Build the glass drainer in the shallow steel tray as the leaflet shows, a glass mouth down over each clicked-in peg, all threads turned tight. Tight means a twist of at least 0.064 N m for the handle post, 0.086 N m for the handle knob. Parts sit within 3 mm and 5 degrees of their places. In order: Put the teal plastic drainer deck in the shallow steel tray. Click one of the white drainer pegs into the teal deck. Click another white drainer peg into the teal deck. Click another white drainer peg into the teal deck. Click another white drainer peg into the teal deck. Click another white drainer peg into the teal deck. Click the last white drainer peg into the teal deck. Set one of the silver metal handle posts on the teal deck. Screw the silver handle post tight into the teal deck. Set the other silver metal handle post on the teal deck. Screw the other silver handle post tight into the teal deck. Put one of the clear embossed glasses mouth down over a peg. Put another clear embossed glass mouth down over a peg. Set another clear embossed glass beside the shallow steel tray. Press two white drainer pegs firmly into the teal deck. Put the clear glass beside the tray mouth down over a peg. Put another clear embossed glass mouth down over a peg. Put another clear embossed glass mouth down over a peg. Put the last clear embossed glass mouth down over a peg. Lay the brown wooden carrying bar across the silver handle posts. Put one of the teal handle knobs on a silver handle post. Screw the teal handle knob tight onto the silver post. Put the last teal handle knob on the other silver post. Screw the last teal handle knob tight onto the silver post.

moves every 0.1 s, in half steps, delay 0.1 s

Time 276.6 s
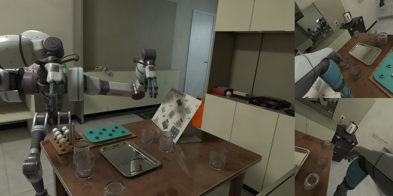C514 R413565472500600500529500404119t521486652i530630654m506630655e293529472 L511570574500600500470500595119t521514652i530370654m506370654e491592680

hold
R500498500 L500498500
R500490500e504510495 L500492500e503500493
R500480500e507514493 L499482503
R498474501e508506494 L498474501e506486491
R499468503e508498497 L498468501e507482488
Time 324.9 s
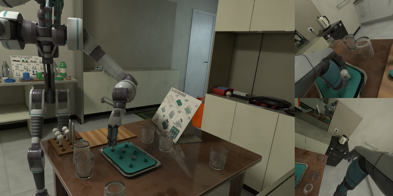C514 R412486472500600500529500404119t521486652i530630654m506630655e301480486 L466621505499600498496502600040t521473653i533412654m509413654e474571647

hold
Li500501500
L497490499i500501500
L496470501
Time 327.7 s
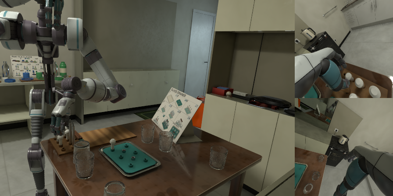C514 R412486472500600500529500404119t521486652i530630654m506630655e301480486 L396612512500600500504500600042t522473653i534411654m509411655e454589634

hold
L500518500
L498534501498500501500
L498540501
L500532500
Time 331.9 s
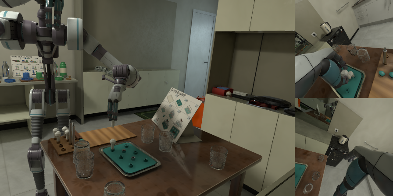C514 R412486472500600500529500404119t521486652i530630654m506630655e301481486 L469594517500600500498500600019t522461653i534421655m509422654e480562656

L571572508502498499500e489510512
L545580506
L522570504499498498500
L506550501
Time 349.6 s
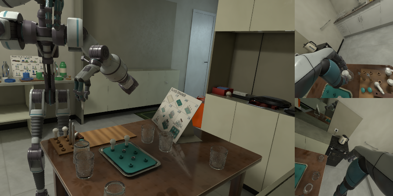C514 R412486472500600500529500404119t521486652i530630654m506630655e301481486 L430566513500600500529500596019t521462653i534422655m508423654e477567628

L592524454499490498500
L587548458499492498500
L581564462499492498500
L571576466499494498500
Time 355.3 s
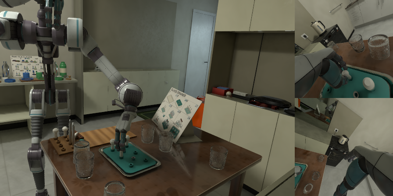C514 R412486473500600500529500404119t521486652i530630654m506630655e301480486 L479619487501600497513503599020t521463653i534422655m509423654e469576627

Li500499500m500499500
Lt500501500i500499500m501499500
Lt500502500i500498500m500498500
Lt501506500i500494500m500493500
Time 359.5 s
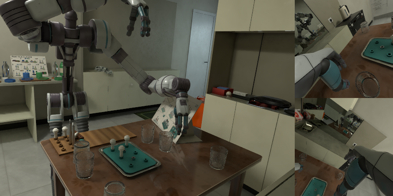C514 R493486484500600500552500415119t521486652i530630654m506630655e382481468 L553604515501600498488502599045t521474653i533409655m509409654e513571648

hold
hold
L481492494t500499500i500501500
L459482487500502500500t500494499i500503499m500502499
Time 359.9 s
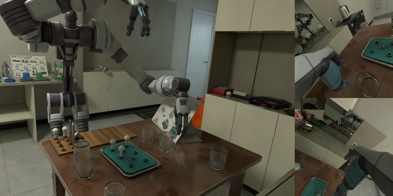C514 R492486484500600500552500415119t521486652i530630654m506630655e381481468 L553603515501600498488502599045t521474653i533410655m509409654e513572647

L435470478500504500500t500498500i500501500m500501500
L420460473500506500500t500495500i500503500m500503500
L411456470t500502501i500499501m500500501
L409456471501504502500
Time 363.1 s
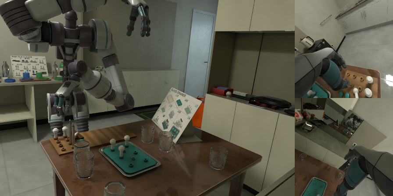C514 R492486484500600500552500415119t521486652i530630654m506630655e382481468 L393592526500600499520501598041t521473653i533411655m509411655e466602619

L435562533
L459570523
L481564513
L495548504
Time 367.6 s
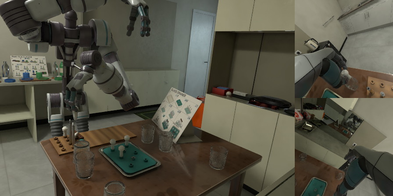C514 R492486483500600500552500415119t521486652i530630654m506630655e381481468 L427573493500600500522500597020t522462653i533421655m509422654e483588595

L603510478
L605524490
L602534500
L597542510
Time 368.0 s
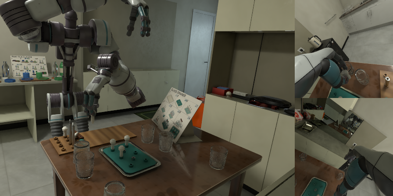C514 R492486484500600500552500415119t521486652i530630654m506630655e381481468 L449577489500600500522500597020t522462653i533421655m509423654e493585604

L593548516
L590554521
L590558526
L588558526
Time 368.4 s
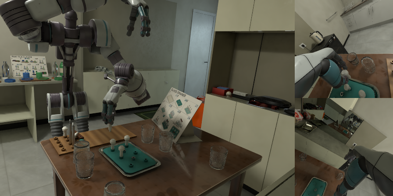C514 R492486484500600500552500415119t521486652i530630654m506630655e381481468 L469589493500600500522500597020t522462653i533421655m509422654e499584619

L586558527
L588558526
L585556525
L574552523
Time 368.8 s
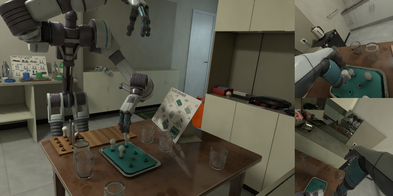C514 R492486484500600500552500415119t521486652i530630654m506630655e381481468 L488601498500600500522500597020t522462653i533421655m509423654e504581632

L559548517
L536544511
L515540505
L503524501
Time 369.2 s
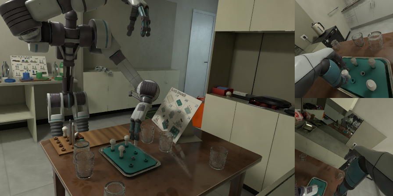C514 R492486484500600500552500415119t521486652i530630654m506630655e381481468 L496611501500600500522500597020t522462653i533421655m509423654e504581637

Lt501488496i499509497m500505498
Lt501488497
hold
Li499508498m500504499
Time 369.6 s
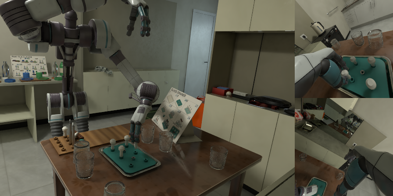C514 R492486484500600500552500415119t521486652i530630654m506630655e381481468 L496612501500600500522500597020t521463653i534421654m509423654e504581637

L501504502498500501500
L501510504496500501500
L502512506
L502510506496500501500
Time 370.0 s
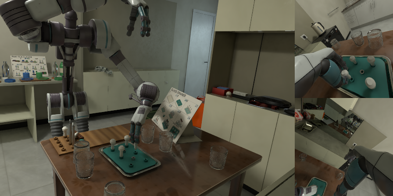C514 R492486484500600500552500415119t521486652i530630654m506630655e382481468 L497614501499600498522502597020t521462653i534421654m509422654e503582639

L501510504496500501500
L501512504
L501512502498500501500
L500512500
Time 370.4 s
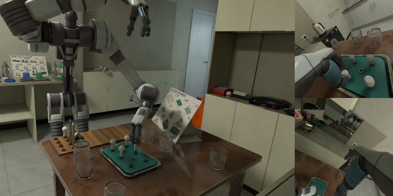C514 R492486484500600500552500415119t521486652i530630654m506630655e381481468 L497616502498600496522504597020t521462653i534421654m509422654e502582641

L500508500
hold
L500502500
hold
L500502500t502485496i498509497m500506498
L500504500t503483495i498511497m500507497
L500508500t503481494m499508497
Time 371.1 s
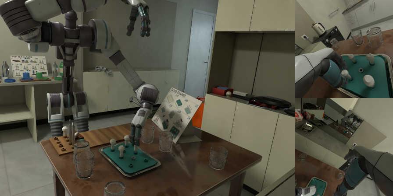C514 R492486484500600500552500415119t521486652i530630654m506630655e381481468 L497617502498600496522505597020t521462653i534421654m509422654e502583641

L500512500
L500514500
L500516500i498512496m500507497
L500518500
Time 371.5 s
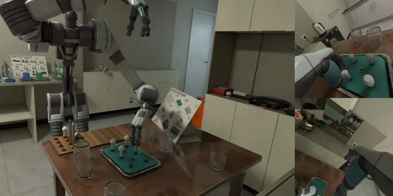C514 R492486484500600500552500415119t521486652i530630654m506630655e381481468 L497618502498600496522505597019t522462653i534421655m508423654e502583641

L501520502
L501522502
L500522500
hold
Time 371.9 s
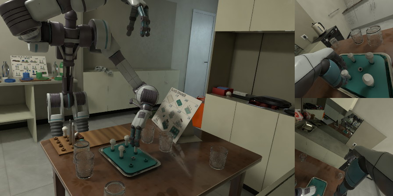C514 R492486484500600500552500415119t521486652i530630654m506630655e381481468 L497619502498600495522505597019t521462653i534422654m509423653e501583641

hold
hold
L502502499500500500500
hold
hold
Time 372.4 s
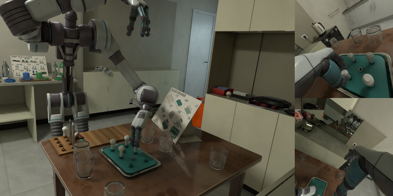C514 R492486484500600500552500415119t521486652i530630654m506630655e382481468 L497619502498600495522505597019t521462653i534422654m509423654e501583641

hold
hold
L500500500
hold
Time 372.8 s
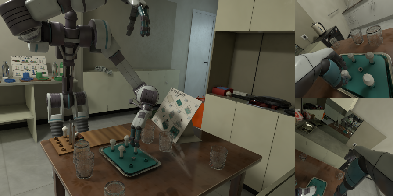C514 R492486484500600500552500415119t521486652i530630654m506630655e382481468 L497619501498600495522505597019t522462653i534422654m509423654e501583641

hold
hold
L500502500t502486497i499508498m500504499
L500508500t501496499i500502499m500501499
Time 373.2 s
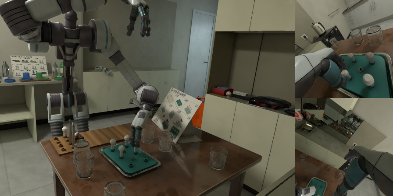C514 R492486484500600500552500415119t521486652i530630654m506630655e382481468 L497619501498600495522505597020t522462653i534421654m509423654e501583641

L501514502503500501500t500501500i500499500m500499500
hold
L500512500t500501500i499500500m500499500
Lt500501500i499500500
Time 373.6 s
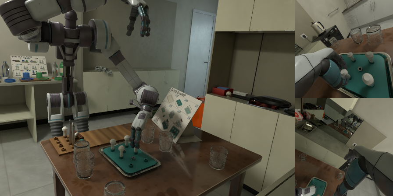C514 R492486483500600500552500415119t521486652i530630654m506630655e381481468 L497621502498600496522504597023t521464653i534419654m509421654e501583641

Lt500503500i500497500m500497500
Lt500508500i500492500m500492500
Lt500510500i500488500m500490500
Lt500507500i500493500
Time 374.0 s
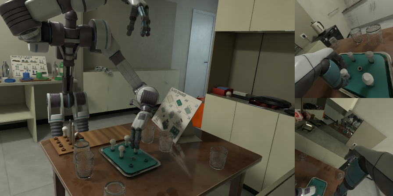C514 R492486484500600500552500415119t521486652i530630654m506630655e382481468 L497621502498600496522504597038t521471653i534412654m509414654e501583641

Li500498500
hold
L498494501t500500501i500502500
L498472501
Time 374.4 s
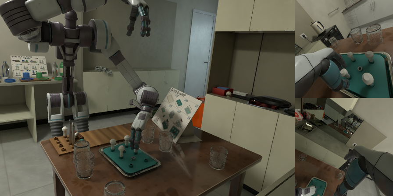C514 R492486484500600500552500415119t521486652i530630654m506630655e382481468 L497621502498600496522504597043t521474653i534410654m509410654e501583641

L493446498t500499500
L475426496m500500501
L452422496500502500500
L424438495500504500500
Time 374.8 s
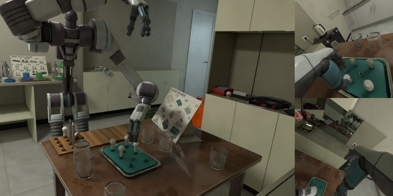C514 R493486484500600500552500415119t521486652i530630654m506630655e382481468 L491607501498600496523504597042t521473653i534411654m509410655e504581639

L402458492502504499500
L393468491502504499500
L393470491502504499500
L395472492503504501500e467526454
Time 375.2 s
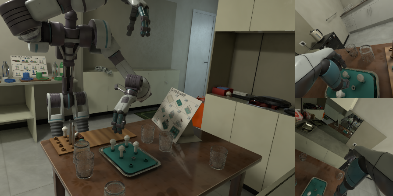C514 R492486484500600500552500415119t521486652i530630654m506630655e382481468 L470598500499600497525504597042t521473653i534411654m509410655e500585632

L394472493503506501500
L393472491
L394472493500504500500
L391480498502506499500
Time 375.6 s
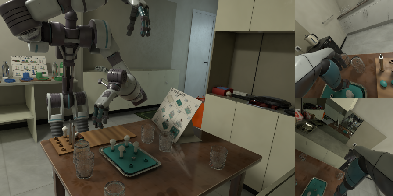C514 R492486484500600500552500415119t521486652i530630654m506630655e382481468 L447592499499600497528503596042t521473653i534411654m509410655e492590621

L389484503503506501500
L389488505503506501500
L390492507502508499500
L391494509502508499500
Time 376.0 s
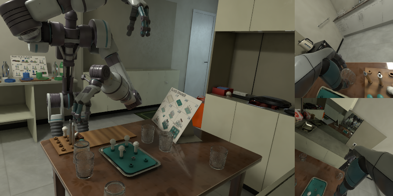C514 R492486484500600500552500415119t521486652i530630654m506630655e382481468 L423590501499600499533501594042t521473653i534411654m509410655e482594611

L390494512502508499500
L392496517503508501500
L401502531503508501500
L425516558502504499500
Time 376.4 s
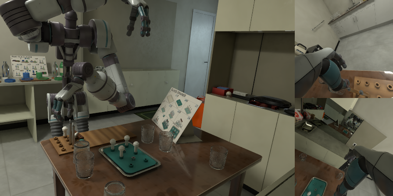C514 R492486483500600500552500415119t521486652i530630654m506630655e382481468 L401589506500600500538500592042t521473653i534411654m509410655e470598604

L452528585
L474536600
L485538603
L489540595
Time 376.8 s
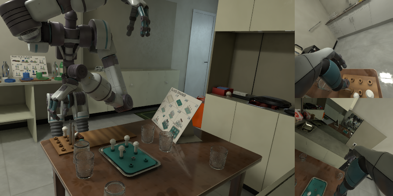C514 R492486484500600500552500415119t521486652i530630654m506630655e382481468 L394596525500600500538500592042t521473653i534411654m509410655e469602622

L489542582
L493548558
L496552536
L500550517
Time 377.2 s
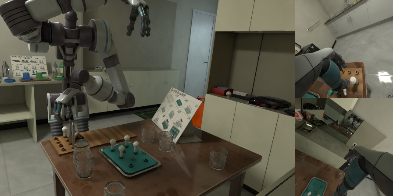C514 R492486484500600500552500415119t521486652i530630654m506630655e382481468 L392606539500600500538500592042t521473653i534411654m509410655e471602640

L500542506
L501526502
hold
hold
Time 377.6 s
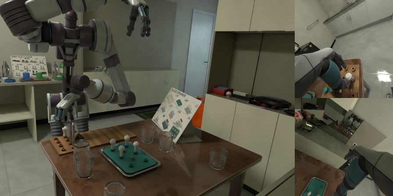C514 R492486484500600500552500415119t521486652i530630654m506630655e382481468 L392612540499600501538500592042t521473653i534411654m509410655e472601644

L500502500
L500516500499500498500
L498532501
L498538501
L500534500498500501500
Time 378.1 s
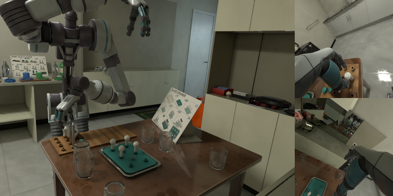C514 R492486484500600500552500415119t521486652i530630654m506630655e382481468 L392616540500600501538499592042t521473653i534411654m509410655e471601647

L500520500
hold
hold
Lt500499500i500501500m500502500
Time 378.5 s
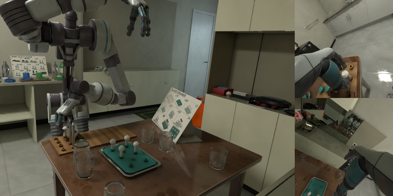C514 R492486484500600500552500415119t521486652i530630654m506630655e382481468 L392620539500600500538500592042t521473653i534411654m509410655e472601648

Lt500495500i500505500m500506500
Lt500492500i500508500m500509500
Lt500490500i500510500m500511500
Lt500490500i500511500m500511500
Lt500490500i500511500m500506499
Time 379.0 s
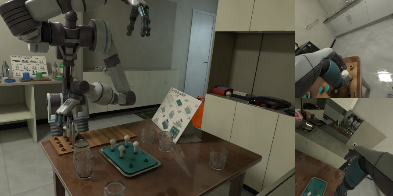C514 R492486484500600500552500415119t521486652i530630654m506630655e382481468 L392620539500600500538500592024t521465653i534420655m509421655e472601648

Lt500498499i499502499m500502499
Lt502489496i499503498m500504497
Lt503481493i498507496m500508496
Lt503479493i498510497m499509496
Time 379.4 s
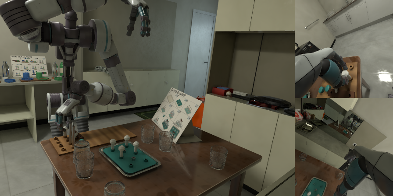C514 R492486484500600500552500415119t521486652i530630654m506630655e382481468 L392620539500600500538500592021t521464653i534421655m509423654e472601648

Li498511497m499510496
Lt502487497i499509498m500507498
hold
hold
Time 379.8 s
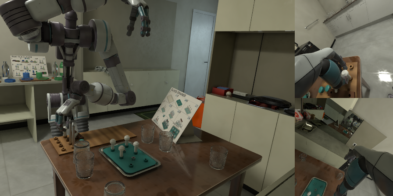C514 R492486484500600500552500415119t521486652i530630654m506630655e382481468 L392620539500600500538500592020t521463653i534421655m509424654e472601648

Li498508498
L500496500
L501478496
L501460485
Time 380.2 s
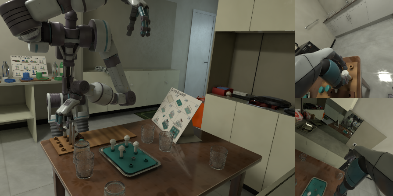C514 R492486484500600500552500415119t521486652i530630654m506630655e382481468 L392619539500600500538500592021t522464653i534421655m509424654e471601647

L499462460
L497472433
L498478410
L497480397
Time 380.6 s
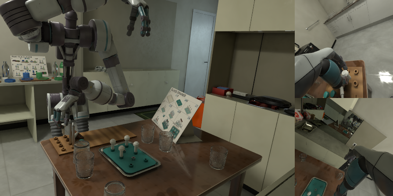C514 R492486484500600500552500415119t521486652i530630654m506630655e382481468 L391611529500600500538500592021t522464653i534421655m509424654e468603632

L500480392500498500500
L500478392t502483495i499509497m499507497
L498478393t502481495i499510497m499508497
L498480393498498501500t502479494i498511496m499509496
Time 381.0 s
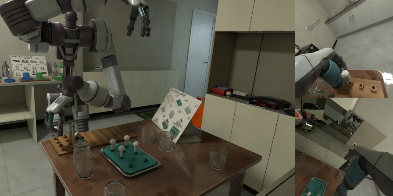C514 R492486484500600500552500415119t521486652i530630654m506630655e382481468 L391607506501600500538499593020t522464653i534422655m509424654e463602610

L498480393
L498482393498498501500
L500480392
L501480394498498501500
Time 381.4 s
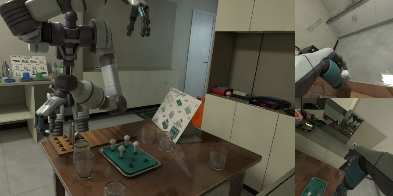C514 R492486484500600500552500415119t521486652i530630654m506630655e382481468 L390603483500600501537499593020t521463653i534422654m509424654e458597590

L503478395
L511478394498498501500
L523474396
L536472403498498501500e526444429
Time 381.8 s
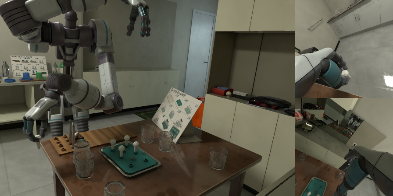C514 R492486484500600500552500415119t521486652i530630654m506630655e382481468 L391598460500600501536499593020t521463653i534422654m509424654e454589572

L555468415e555436438
L575466429496496501500e554446455
L592468455e549466483
L603468478
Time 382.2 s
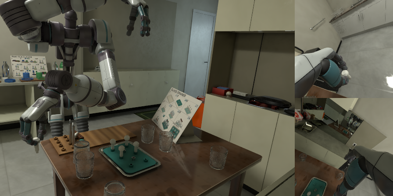C514 R492486483500600500552500415119t521486652i530630654m506630655e382481468 L403591443500600501535499594020t521463653i534422654m509424654e464578561

L604468501498498501500
L606474518
L604476529t502483495i499510497m500507497e581482537
L602476536500498500500t501486496i499508498m500505498e596472543
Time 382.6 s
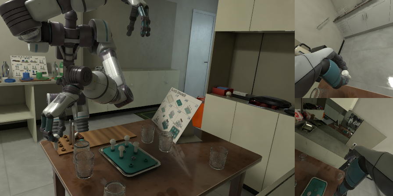C514 R492486484500600500552500415119t521486652i530630654m506630655e382481468 L425585443500600500534500594020t521463653i534422654m509424654e478574566

L601478541t501485496e584476547
L600480543500498500500t502483495i498509497m500507497
L598478544t502481495i498511497m500508497
L598480544t502480494
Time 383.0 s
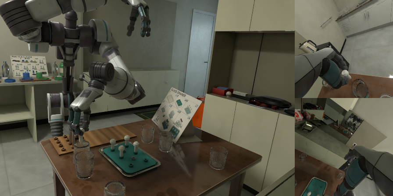C514 R493486484500600500552500415119t521486652i530630654m506630655e382481468 L447580452500600499532501595020t521463653i534421654m509424654e494571577

L598480544
L600480543502498499500m499509497
L600480543t502483495i498510497m499507497
L598482544t502485496i498509497m499506498
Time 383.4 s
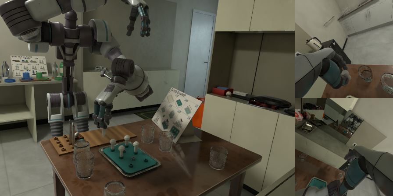C514 R492486484500600500552500415119t521486652i530630654m506630655e381481468 L468576461500600499532500595020t521463653i534422655m509424654e505568588

L596500542t502486497i499508498
L591524540500498500500
L568560531t502486496
L541588519t502485496i498509497
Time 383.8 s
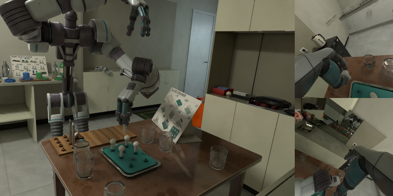C514 R492486484500600500552500415119t521486652i530630654m506630655e381481468 L488578469500600499531501595020t521463653i534421655m508424655e511567600

L518604509t502484495
L505608502
L500602500t502482495i498511497m500508497
L499592503t503480494i498512496
